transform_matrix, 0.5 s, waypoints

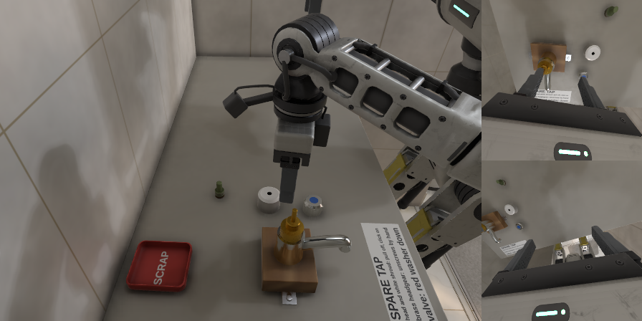R 402 2 322, 0 0 -100, 0 -100 0, 110. L 431 344 175, -1 0 -100, -8 -100 0, 68. Base. Camera 463 725 526, 9 -76 -64, -99 -12 0
right matrix: 1.000 -0.002 0.000 0.402 -0.002 -1.000 0.000 0.002 0.000 0.000 -1.000 0.322; gripper: 0.110
left matrix: 0.997 -0.083 -0.005 0.431 -0.083 -0.997 0.000 0.344 -0.005 0.001 -1.000 0.175; gripper: 0.068
base: 0.000 0.000 0.000

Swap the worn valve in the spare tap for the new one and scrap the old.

left matrix: 0.997 -0.083 -0.006 0.455 -0.083 -0.997 -0.001 0.257 -0.006 0.001 -1.000 0.121
